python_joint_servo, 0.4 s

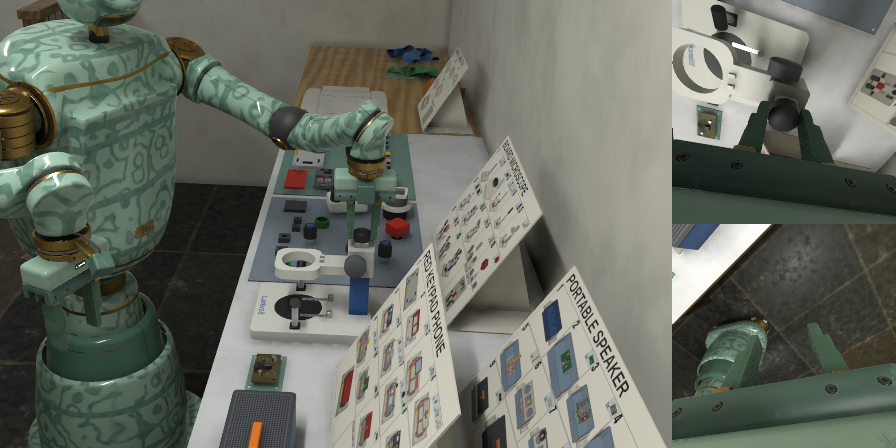R joints 90 80 -71 102 134 -124 66, 436 -464 238, 0 0 -100, 0 -100 0, 53. L joints 79 0 -41 54 101 -147 -148, 616 79 193, -1 0 -100, 88 47 -1, 33. Torso joints 286. Base. Camera 1117 -1066 826, -39 81 -44, 89 45 3
right.servo_j([1.576, 1.395, -1.241, 1.786, 2.334, -2.165, 1.144])
right.gripper.move(0.053)
left.servo_j([1.385, -0.003, -0.710, 0.944, 1.757, -2.560, -2.582])
left.gripper.move(0.033)
torso.move(0.286)
base.move(0.000, 0.000, 0.000)

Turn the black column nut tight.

right.servo_j([1.576, 1.395, -1.241, 1.787, 2.335, -2.165, 1.144])
left.servo_j([1.384, -0.003, -0.711, 0.945, 1.757, -2.559, -2.578])
left.gripper.move(0.046)
